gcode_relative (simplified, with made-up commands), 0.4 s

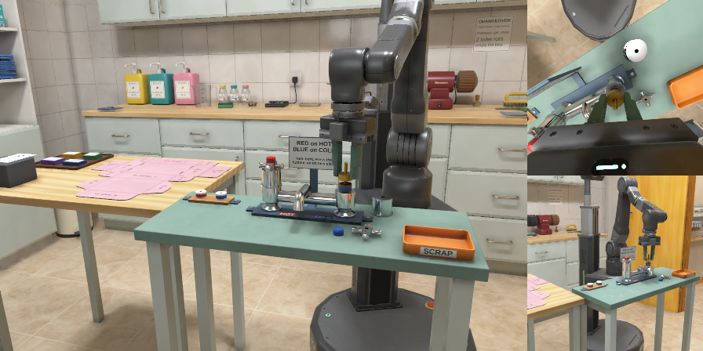R 375 -292 928, 0 0 -100, 74 67 0, 30. Camera 1239 -562 1175, -96 10 -27, 11 99 -3

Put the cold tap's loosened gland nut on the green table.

G91 G1 X1.1 Y0.1 Z13.4 A0.0 B0.0 C-18.4 S18.6
